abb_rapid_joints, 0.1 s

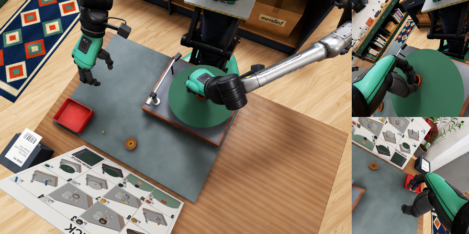R joints 111 55 -92 109 -115 83 -111, 556 -210 1036, 0 -1 -100, 97 -25 0, 49, tips 15 15 124, 24 79 125, 6 79 125, -10 40 66, -21 39 60. L joints 118 39 -114 88 -36 75 92, 469 97 979, 2 -1 -100, 55 84 0, 24, tips 16 -26 124, 24 -65 126, 7 -66 125, -10 -40 60, -21 -39 54. Torso joints 231. Base. Camera 745 163 1588, -25 -18 -95, -40 92 -6
T_ROB_R: MoveAbsJ [111.5,55.1,-92.1,109.0,-114.5,82.6,-111.0], vmax, fine, tool0;
T_ROB_R: g_MoveTo 49.3;
T_ROB_R: Set_thumb [15.2,14.5,124.3];
T_ROB_R: Set_index [23.8,79.0,125.3];
T_ROB_R: Set_middle [6.4,78.7,125.1];
T_ROB_R: Set_ring [-9.9,39.8,66.1];
T_ROB_R: Set_little [-21.0,38.8,59.7];
T_ROB_L: MoveAbsJ [118.1,39.1,-113.5,87.9,-36.4,74.9,92.2], vmax, fine, tool0;
T_ROB_L: g_MoveTo 24.5;
T_ROB_L: Set_thumb [15.5,-25.7,124.2];
T_ROB_L: Set_index [24.2,-64.7,125.6];
T_ROB_L: Set_middle [6.5,-65.6,124.8];
T_ROB_L: Set_ring [-9.6,-39.8,59.5];
T_ROB_L: Set_little [-20.9,-39.3,53.7];
Set_torso [231.0];
Set_base [0.0,0.0,0.0];

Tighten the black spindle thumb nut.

T_ROB_R: MoveAbsJ [111.5,55.2,-92.1,108.9,-114.5,82.5,-111.1], vmax, fine, tool0;
T_ROB_R: g_MoveTo 49.5;
T_ROB_R: Set_thumb [15.1,14.8,124.4];
T_ROB_R: Set_index [24.0,79.4,125.3];
T_ROB_R: Set_middle [6.4,78.4,125.1];
T_ROB_R: Set_ring [-9.9,39.7,66.1];
T_ROB_R: Set_little [-21.5,39.2,59.3];
T_ROB_L: MoveAbsJ [114.3,29.6,-110.2,77.1,-38.6,92.6,71.0], vmax, fine, tool0;
T_ROB_L: g_MoveTo 9.2;
T_ROB_L: Set_thumb [15.5,-39.4,121.1];
T_ROB_L: Set_index [23.1,-55.8,123.6];
T_ROB_L: Set_middle [6.3,-59.7,122.8];
T_ROB_L: Set_ring [-9.6,-40.9,57.4];
T_ROB_L: Set_little [-21.0,-40.3,51.7];
Set_base [-0.1,-0.1,0.0];
